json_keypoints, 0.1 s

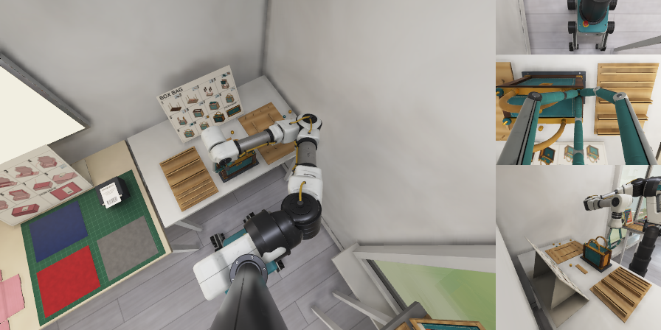R 409 -108 154, 0 1 -100, 50 87 1, 6, tips 0 -8 198, 9 5 199, -8 5 198. Base. Camera 30 -36 1129, 31 -18 -93, -50 -87 0
{"arm": {"points": [408.9, -109.1, 274.4, 402.8, -119.7, 154.3, 415.8, -97.2, 154.5], "thumb": [0.0, -8.0, 198.2], "index": [9.4, 5.3, 198.7], "middle": [-8.0, 4.8, 198.2]}, "base": [0.0, 0.0, 0.000]}

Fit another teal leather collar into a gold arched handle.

{"arm": {"points": [408.6, -108.3, 267.3, 404.1, -116.3, 147.2, 414.1, -99.0, 147.4], "thumb": [0.0, -3.1, 196.5], "index": [2.2, 1.1, 196.1], "middle": [-0.4, 0.7, 195.2]}, "base": [-0.2, 0.1, 0.000]}
